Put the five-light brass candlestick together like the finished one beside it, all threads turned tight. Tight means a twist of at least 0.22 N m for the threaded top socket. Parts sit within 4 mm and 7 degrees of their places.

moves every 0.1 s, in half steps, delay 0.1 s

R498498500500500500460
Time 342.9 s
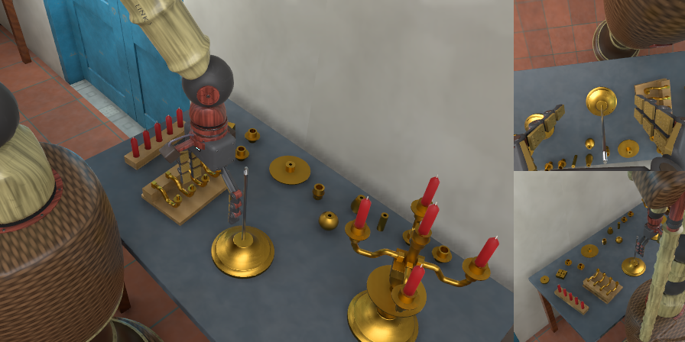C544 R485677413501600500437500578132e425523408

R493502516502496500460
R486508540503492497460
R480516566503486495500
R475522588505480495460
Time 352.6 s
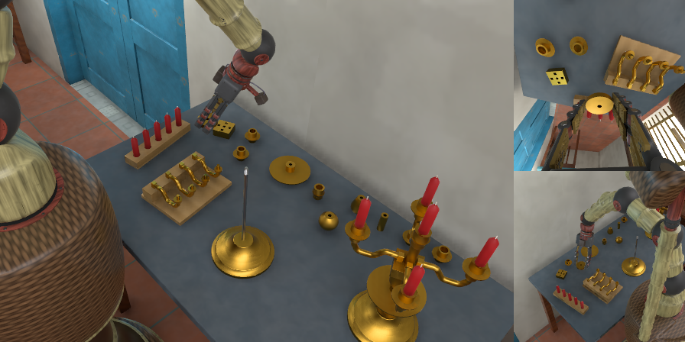C544 R478700508459589519460501408055e449563449

R527444412498530500500
R527444412498530500500
R527444412500532502500
R527444412500532500500
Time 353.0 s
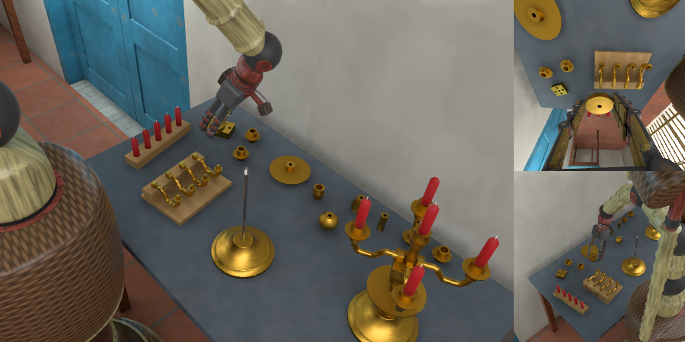C544 R484688488464589528439500420055e444551434

R527444412498530500500
R528444414498530500500
R530444413498530500500
R529444411498530500500
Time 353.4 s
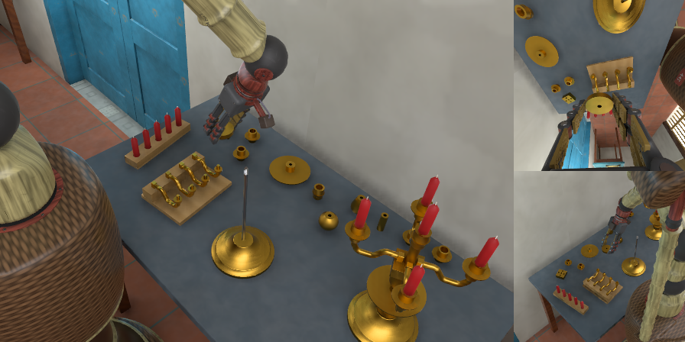C544 R490677469472589536422501437055e437543420

R527444412498530500500
R525444412498530500500
R527442412498532500500
R528444414500532500500
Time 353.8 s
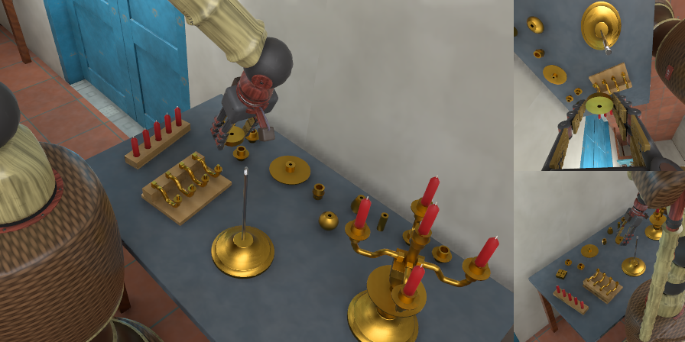C544 R496664448482589542408500460055e427535408

R526448416500530500500
R526456422498526500500
R518478445498518500500
R510502471498510500500
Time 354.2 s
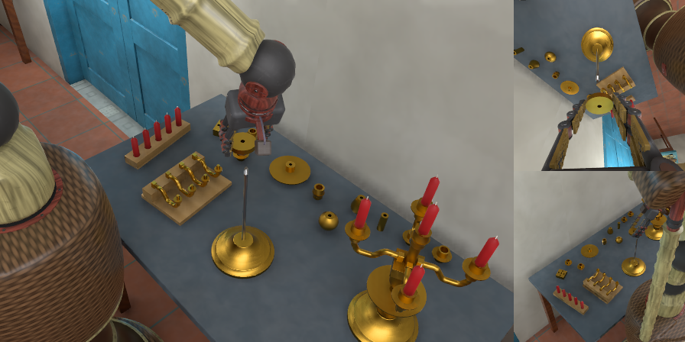C544 R501655430491589545402500480055e423532403

R505510487498506500500
R503504493
hold
hold
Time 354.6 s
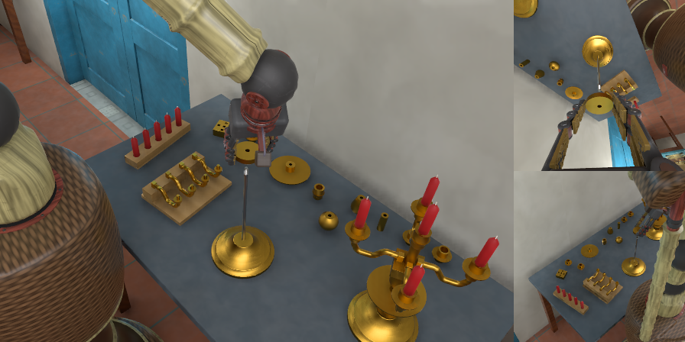C544 R503657427492589545401500484055e424533402

hold
hold
hold
R497498503
hold
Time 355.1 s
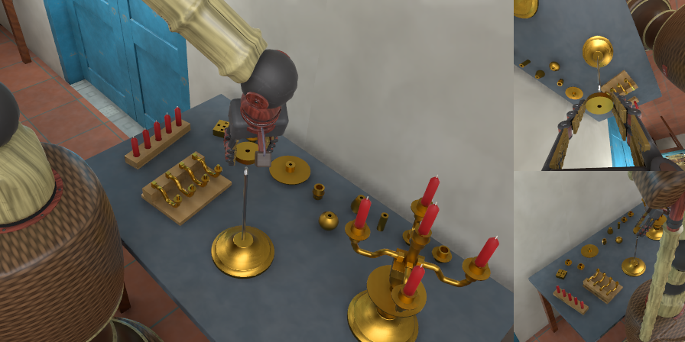C544 R503657427493589545401500484055e424533402

hold
hold
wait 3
R496498501
R496502501
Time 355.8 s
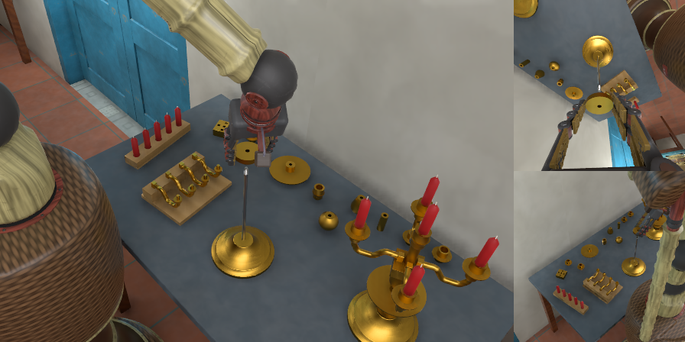C544 R503657428493589545401500484055e424533403

R496506499502500500500
R496508499
R496508499
R496508501
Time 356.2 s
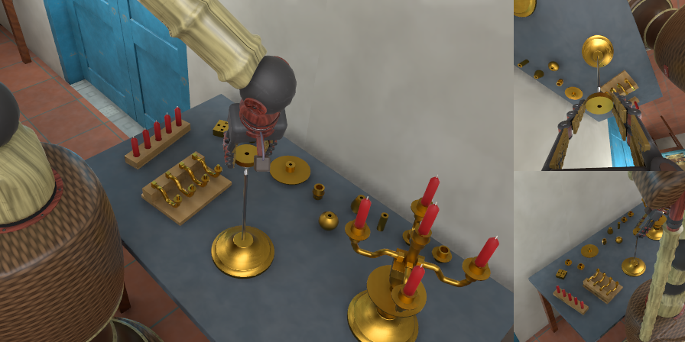C544 R502659427493589546401500484055e425533402

R496508501
R496508501
R496506499
R498506498
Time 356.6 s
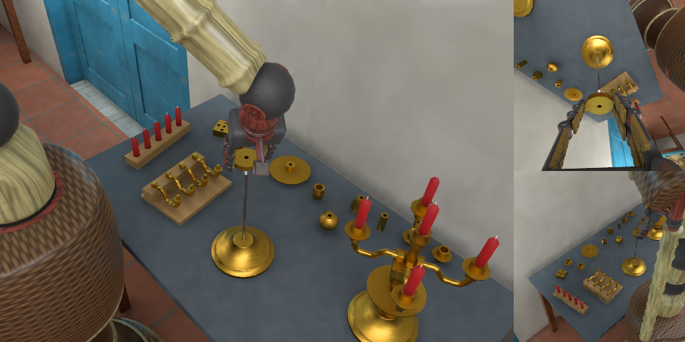C544 R502662428493589546401500484055e426534402

R498506498
R498508500
R498508500
hold
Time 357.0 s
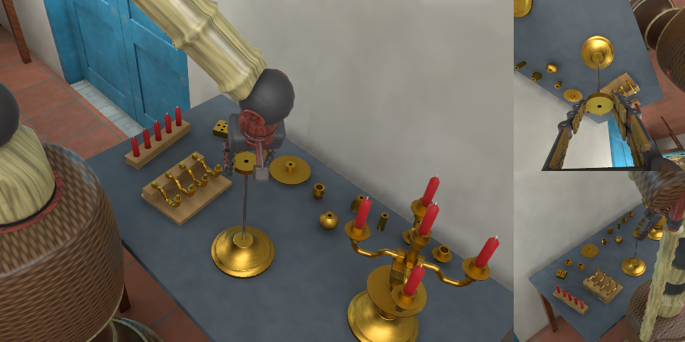C544 R502665427493589546401500484055e428535402

hold
hold
hold
R496520501
R496548501
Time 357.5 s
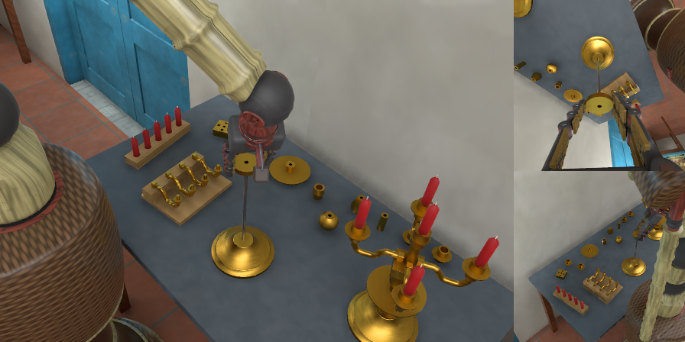C544 R502665427493589546401500484055e429536402

R498568500
R498574500
R496578499
R496578499
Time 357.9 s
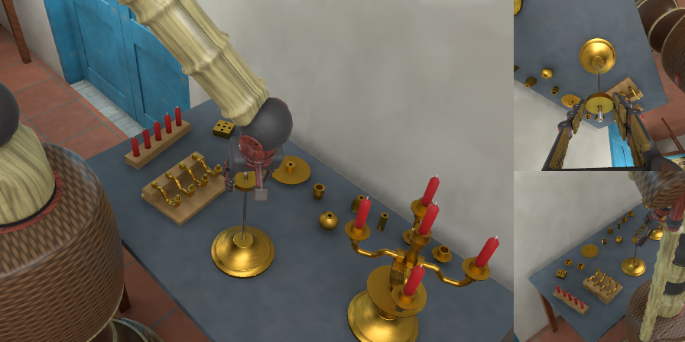C544 R503681427492589546401499484055e438544401

R496578501
R496578501
R496578501
R498578498
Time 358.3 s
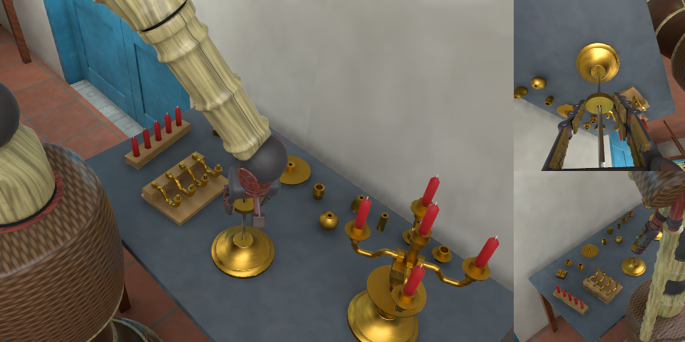C544 R503699427492589546401500484055e448554400

R498576498
R498570500
R496558501
R496542499
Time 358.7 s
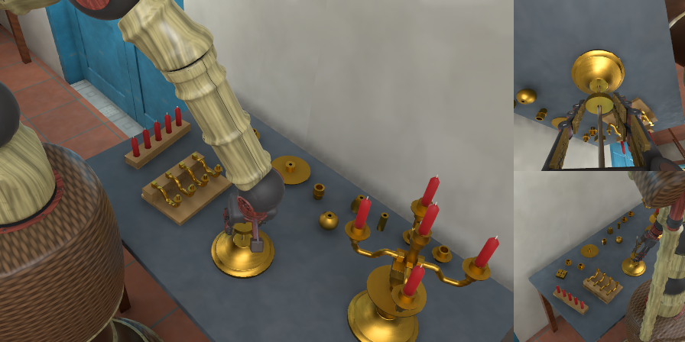C544 R503714427492589546401499484054e455563400

R498528498
R498516500
R496506501
hold
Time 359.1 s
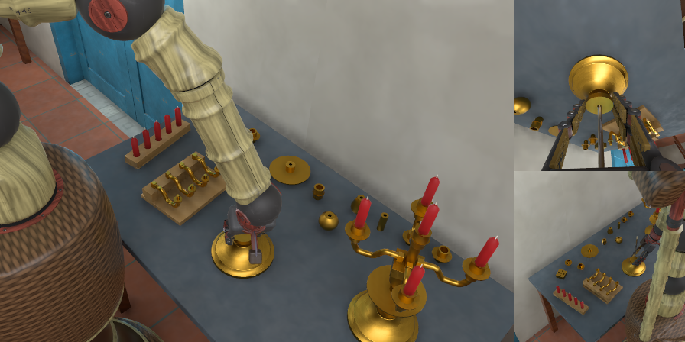C544 R503722427493589546401500484054e458569400

hold
R498498500500500500518
hold
hold
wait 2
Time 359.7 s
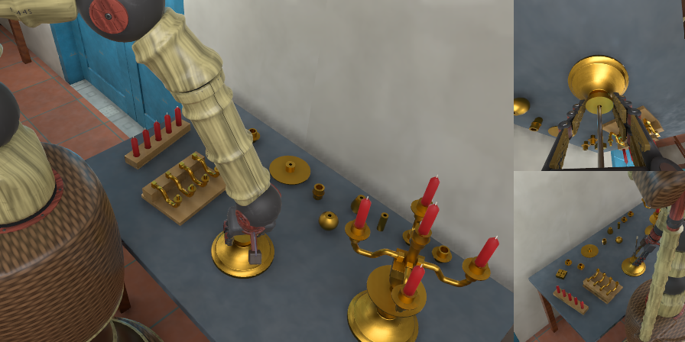C544 R503722427493589546401500484055e458569400

hold
hold
hold
hold
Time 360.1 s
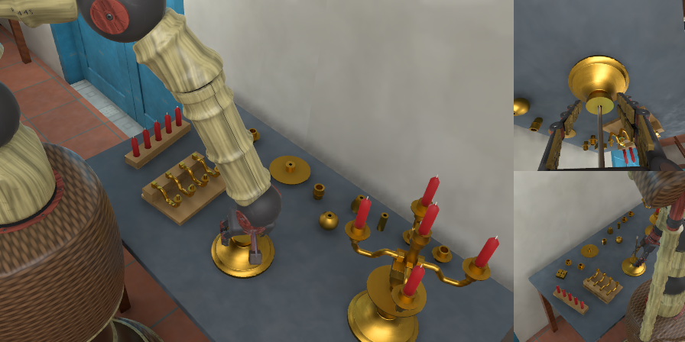C544 R503722427493589546401500484073e458569400

hold
R501484479
R510470461498502498500
R535462457489506498500
R560462468479512499500
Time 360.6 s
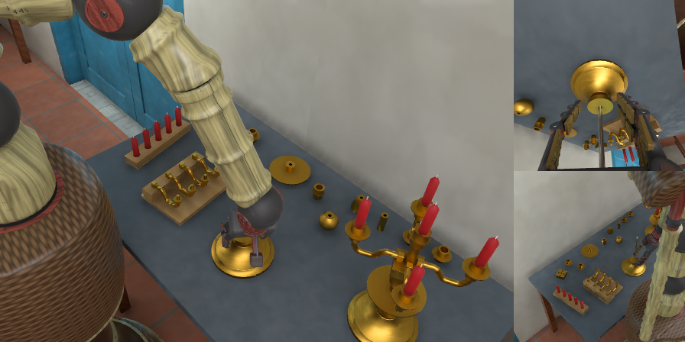C544 R504720423493589545401500485073e457567397

R582470492469518499500
R592482516465520498500
R591492539471522498500
R584498553479524499500
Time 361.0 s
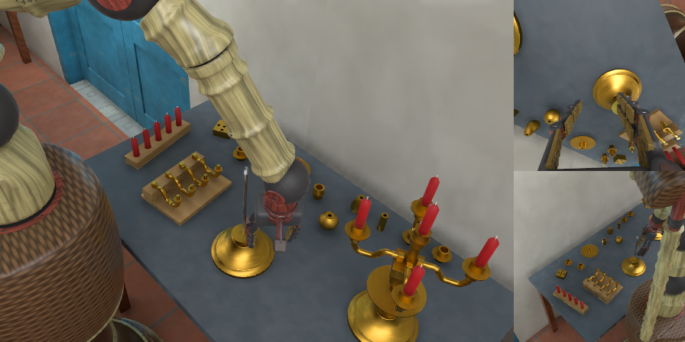C544 R523714421499597525400499499073e463562406

R570506566489526498500
R564508574502526498500
R566508573515524495500
R571506570525524492500
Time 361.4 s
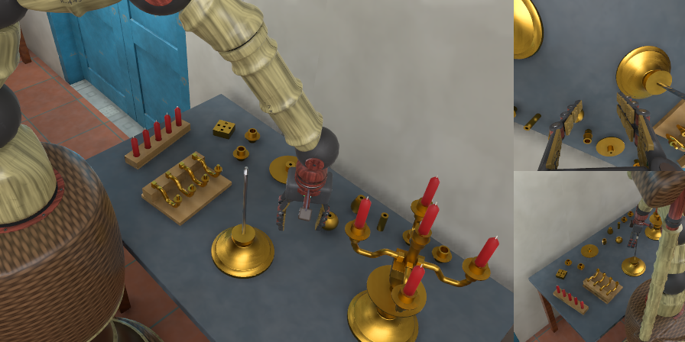C544 R539716436503598520402499518073e470569414

R573504561531524491500
R569506552534522488500
R546512533526514490500
R520518516513508493500
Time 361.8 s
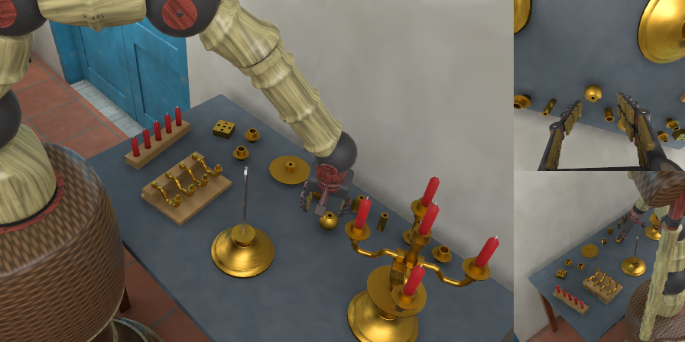C544 R555718448513591539406499533073e475578414

R506514507507504496500
R501506504
R500502500
hold
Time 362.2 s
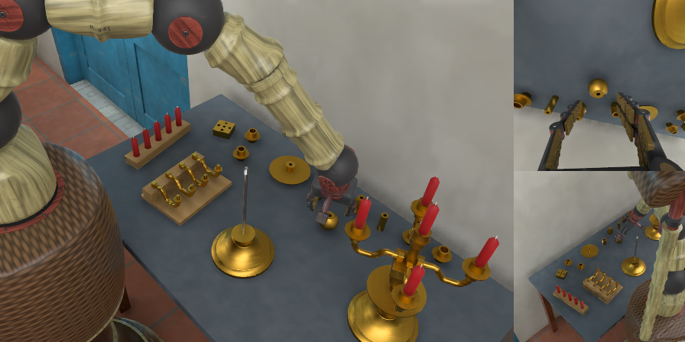C544 R557721450515589542407499536073e476581413

hold
hold
hold
R498514500
R498532500
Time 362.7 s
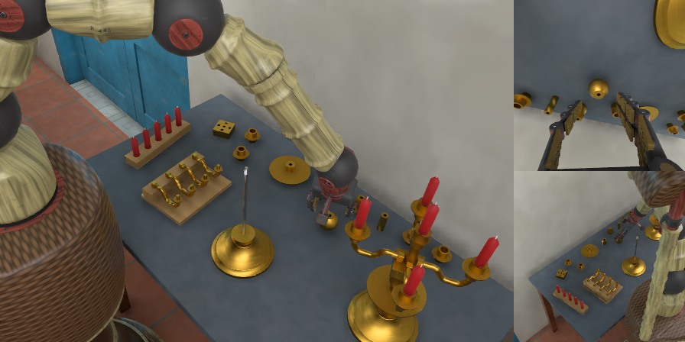C544 R557722450516589542407500536073e476581413

R498542500
R498538500
R498532500
R496526501500500498460
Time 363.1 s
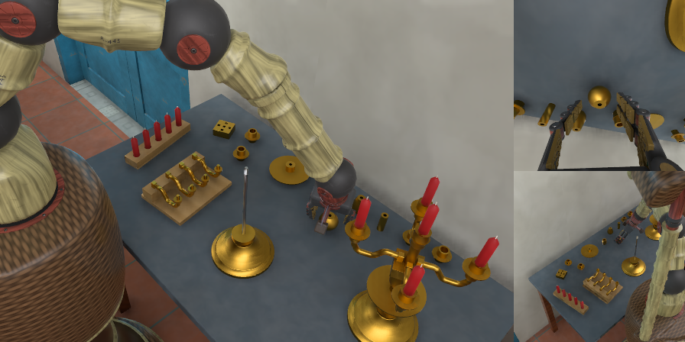C544 R557730450515589542407499535073e478588414

R496514501500500498460
R498504498500500498460
R498498498
hold
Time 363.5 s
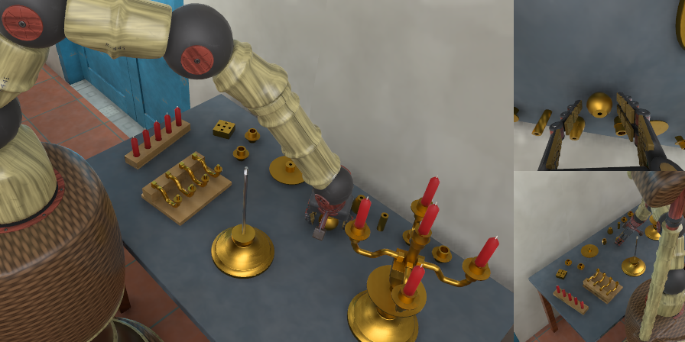C544 R557735450516589542406500535072e479592414

R498496500500500500460
R498496500500500500460
R498496500500500500460
R496496501500500500490
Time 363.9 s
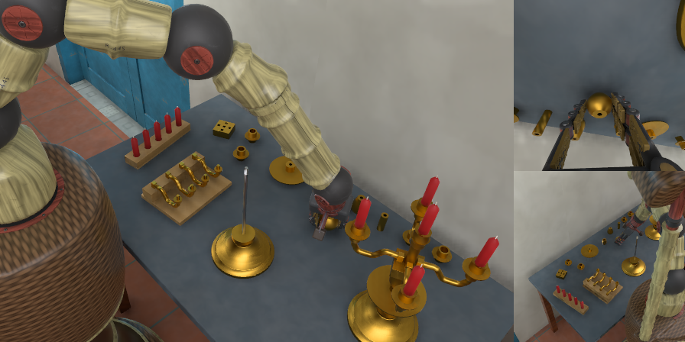C544 R557735450516589542406500535051e479592414

R496496501500500500490
R496496499500500500490
hold
hold
R498496500
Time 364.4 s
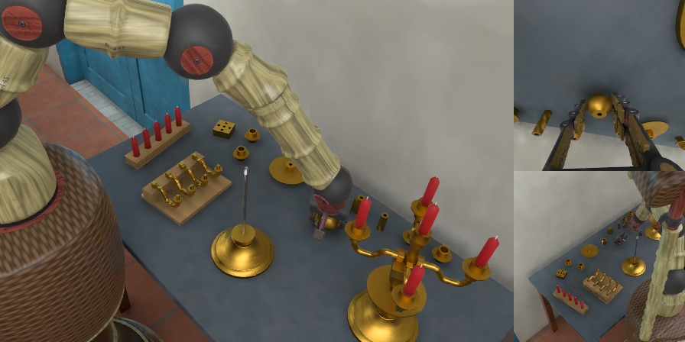C544 R557735450516589542406500535050e479592414

R496482501
R494458499
R482430492
R460414485
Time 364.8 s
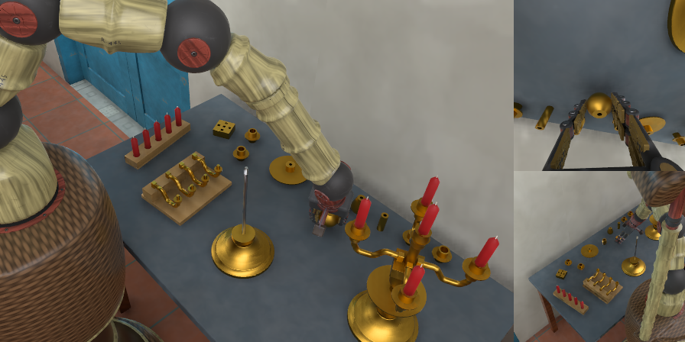C544 R556729450516589542407500536050e478589414

R444408480
R437408477
R438408479502500502500
R438408481
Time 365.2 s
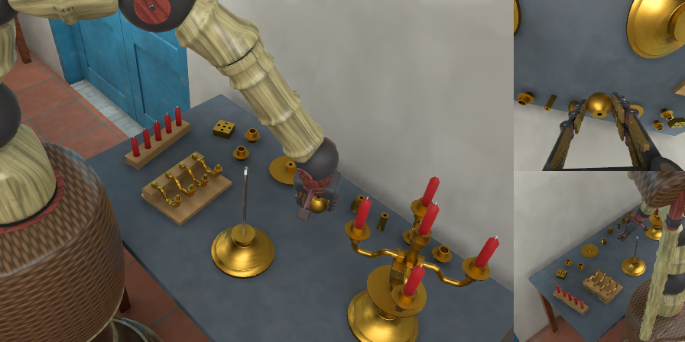C544 R545710445517589542407501536050e466571411

R441406485
R442404488
R444402490
R445400492
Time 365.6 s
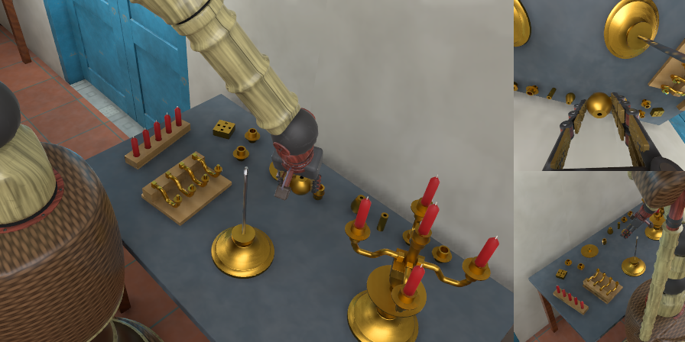C544 R531688442517589543407501536050e447550408

R444402490
R442404487
R438408479
R434412472
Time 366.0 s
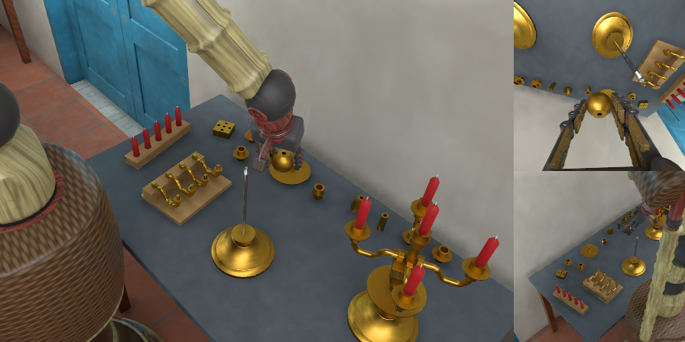C544 R518668438517589543407501536050e428537406

R430424464
R429436457
R442460460
R463490473
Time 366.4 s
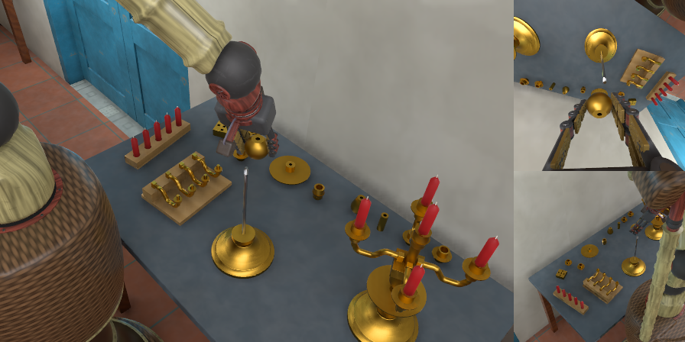C544 R504655430517589543407501536050e410530404

R483508487
R492508494
R495500495
hold
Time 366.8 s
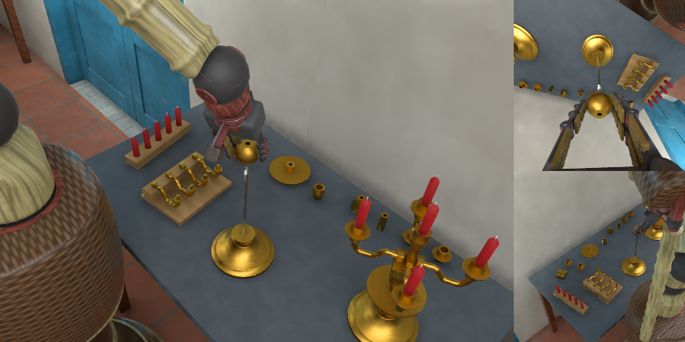C544 R502657428516589543407500536050e409530404

R495496497
R496496499
hold
hold
hold
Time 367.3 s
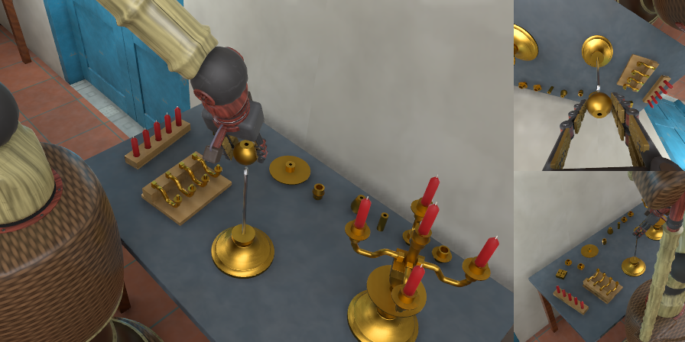C544 R502657428516589543407500536050e409530404

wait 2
R498498498
R498504498
R498508500
R498508500
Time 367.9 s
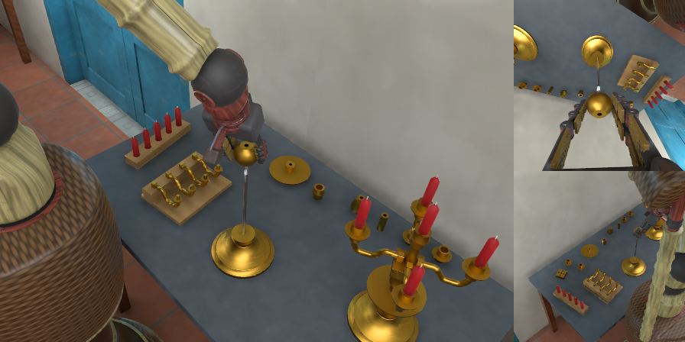C544 R502658428516589543407500536050e410530404

R498508498502500498500
R498508498
R498506498
R498506498
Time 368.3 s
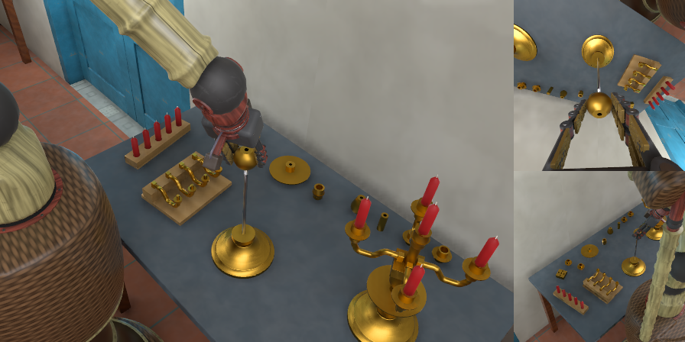C544 R502661428517588543407500536050e411532404

R498508500
R498508500
R498508498
R498506498
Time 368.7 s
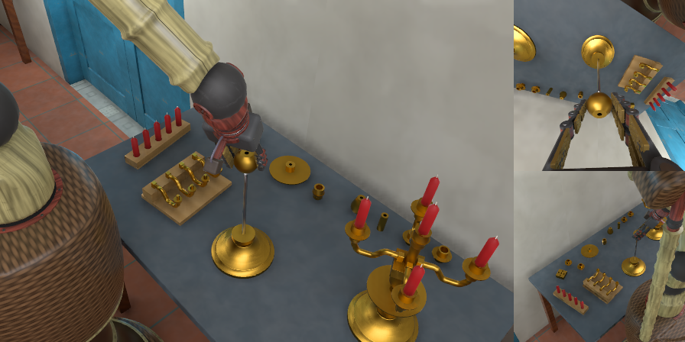C544 R502664428517588543407500536050e413533403

R498502498
hold
hold
hold
R498522500
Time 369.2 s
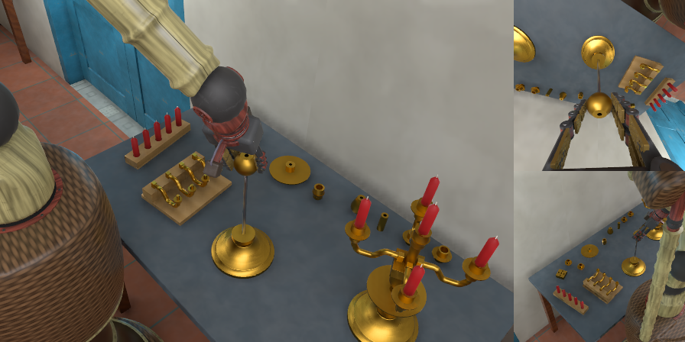C544 R502665428517588543407500536050e413533403

R498550500
R498570498
R498578498
R498582498
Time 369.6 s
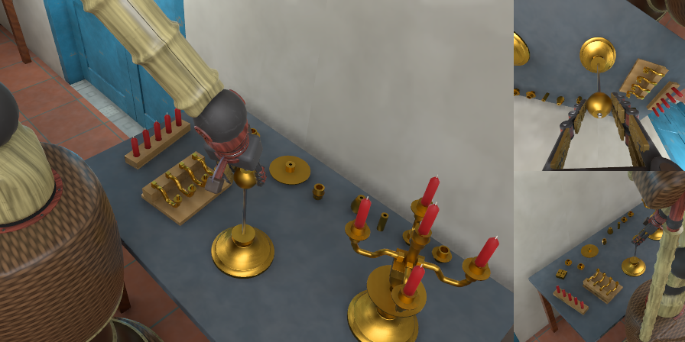C544 R502677428516588544407500536050e419537403

R496582499
R496582499
R496582499e552548496
R498580498
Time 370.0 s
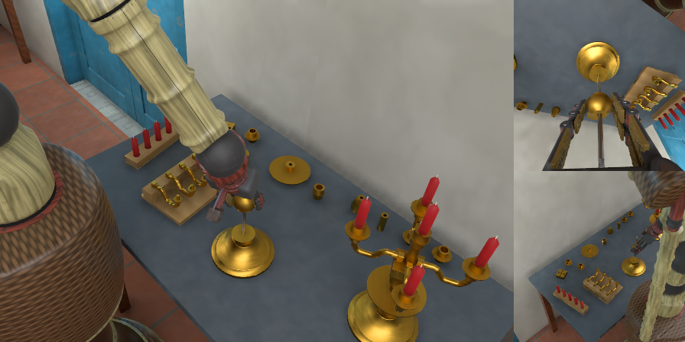C544 R502698428517588544407500536050e433550402

R498576498
R496562499
R496548499
R498532498
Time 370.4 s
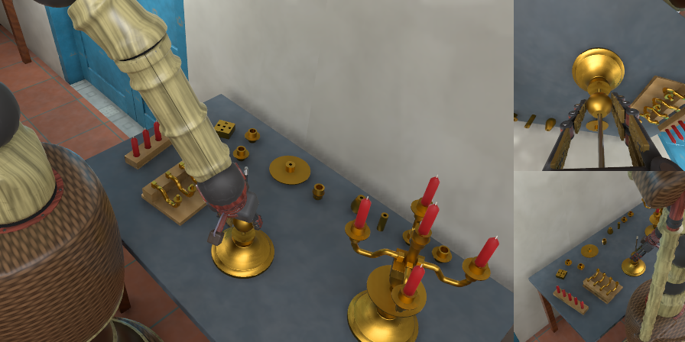C544 R502712428517588544407500536050e438559401

R498518498
R498506498
R498500498
hold
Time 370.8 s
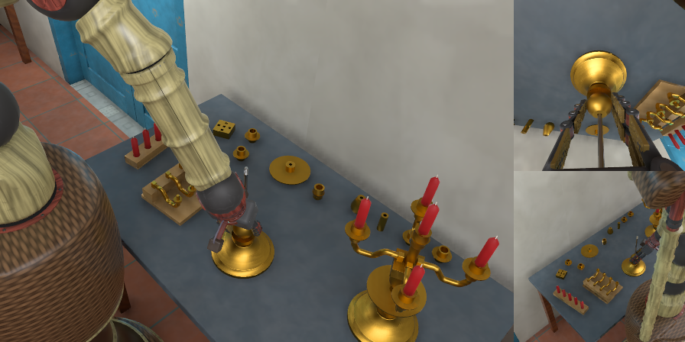C544 R502716428517588544407500536050e441563401

hold
R498496500
hold
hold
hold
R498498498500500500518
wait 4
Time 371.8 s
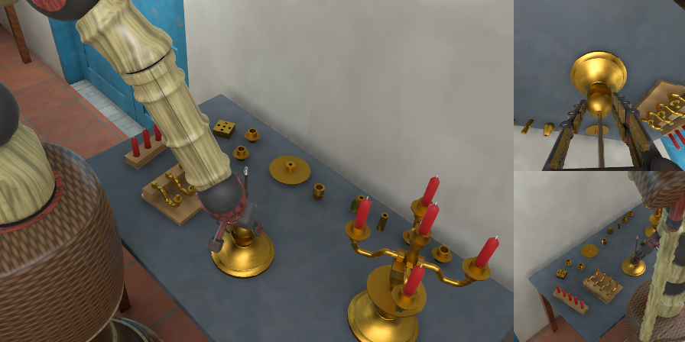C544 R502716428517588544407500536055e441563401

hold
hold
hold
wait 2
R490484482
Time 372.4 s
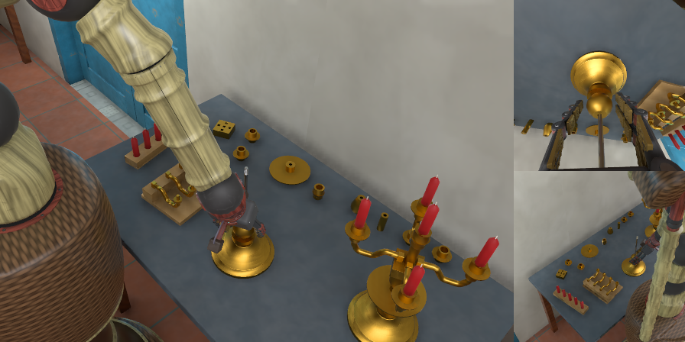C544 R502716428517588544407500536068e441563401

R484466465498500500480
R486440474492500502500
R493420497485500505500
R504414528479500509500
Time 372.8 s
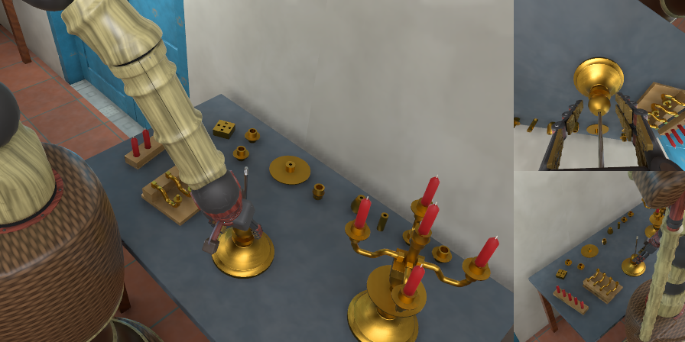C544 R500710423517589542407501536068e437557400

R515416550476500512500
R520424563476498512500
R524434568477498509500
R528456578479500509500
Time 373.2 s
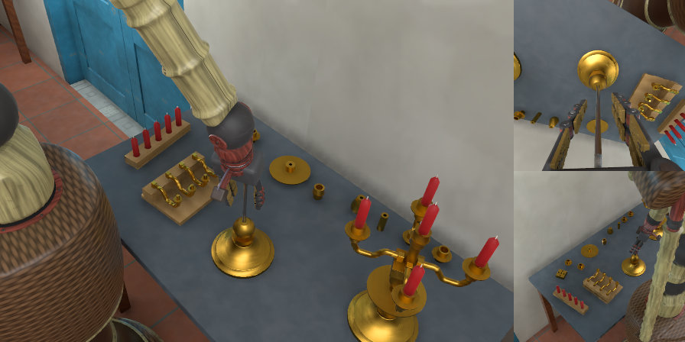C544 R503691434509597524407500536048e436538412

R532480585483500508500
R534510587489500505500
R533534583494500501500
R532552577
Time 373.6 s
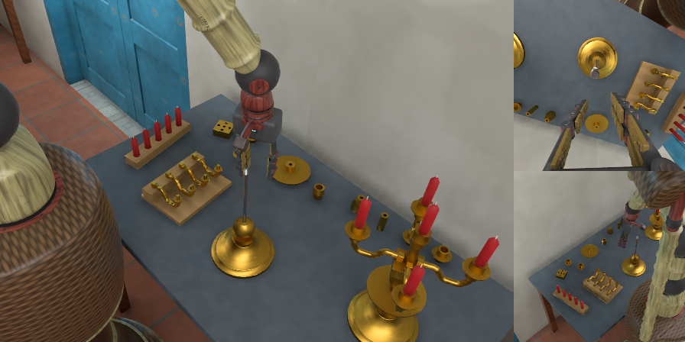C544 R511689452505599512407500536048e446541424

R531558573
R533558573506500499500
R533558575509500496500
R536556576513500495500
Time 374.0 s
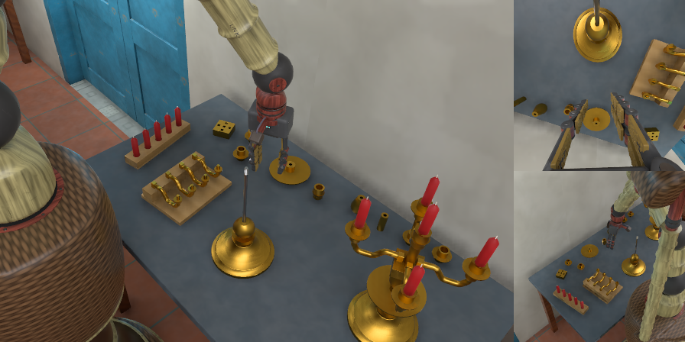C544 R519703469504599513406500535048e457553435

R536550576517500492500
R540544579524500490500
R541540581528502489500
R540538577530502487500
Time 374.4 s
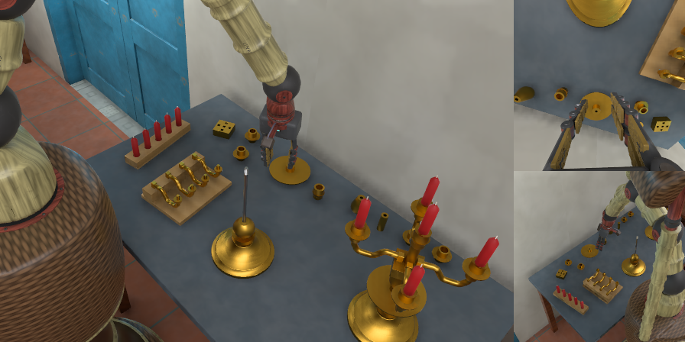C544 R527714487509596525406499535048e463566441

R536538568530500487500
R524532544523500491500
R512526518
R505516505505500497500
